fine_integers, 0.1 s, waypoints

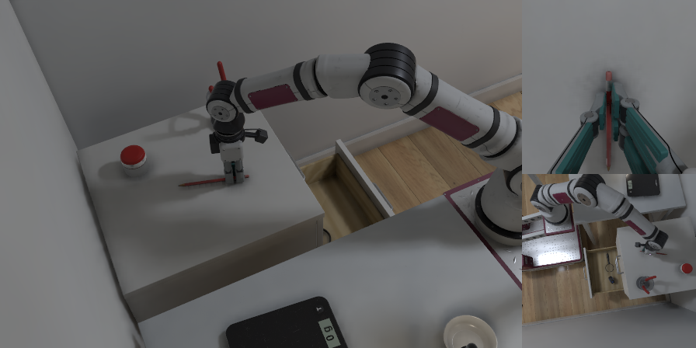R 901 -365 759, 3 -1 -100, 29 96 -1, 6. Camera 1142 553 1902, -20 -60 -77, -91 40 -7
90054,-36450,75922,4629,30756,-153,623

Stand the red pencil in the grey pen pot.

89991,-36479,75875,4631,30728,-192,9
